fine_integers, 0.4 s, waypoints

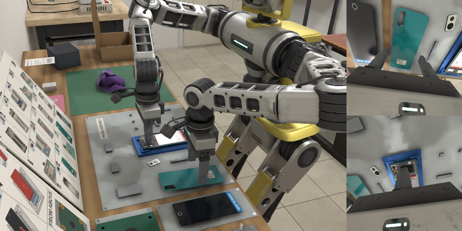R 425 37 31, 0 0 -100, -9 -100 0, 0. L 361 226 38, 0 0 -100, -16 -99 0, 81. Base. Camera 694 853 596, -34 -80 -50, -92 39 0
42506,3695,3088,-31384,1410,-48,0,36074,22647,3769,31267,-2521,24,8122,0,0,0

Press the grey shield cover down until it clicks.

42575,3736,2571,-31383,1413,-49,5,36074,22648,3769,31267,-2521,24,8122,-3,-5,-2
